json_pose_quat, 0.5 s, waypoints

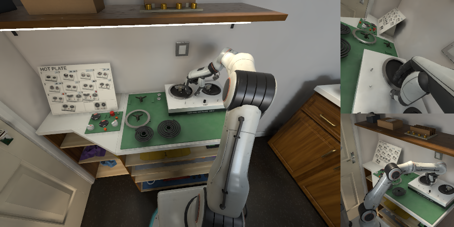R 711 -89 101, 4 4 -100, 56 82 5, 26, tips 22 43 176, 33 90 178, 9 90 178, -14 58 91, -31 56 83. Base. Head -7 46. Camera 22 146 631, 69 -8 -72, -12 -99 0
{"arm": {"position": [0.711, -0.089, 0.101], "rotation": [0.015, 0.295, 0.955, 0.023], "gripper": 0.026, "thumb": [0.022, 0.043, 0.176], "index": [0.033, 0.090, 0.178], "middle": [0.009, 0.090, 0.178], "ring": [-0.014, 0.058, 0.091], "little": [-0.031, 0.056, 0.083]}, "base": [0.000, 0.000, 0.000], "head": [-0.120, 0.800]}

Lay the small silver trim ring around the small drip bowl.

{"arm": {"position": [0.698, -0.064, 0.144], "rotation": [0.015, 0.299, 0.954, 0.019], "middle": [0.009, 0.091, 0.178], "ring": [-0.014, 0.057, 0.094], "little": [-0.031, 0.056, 0.084]}}
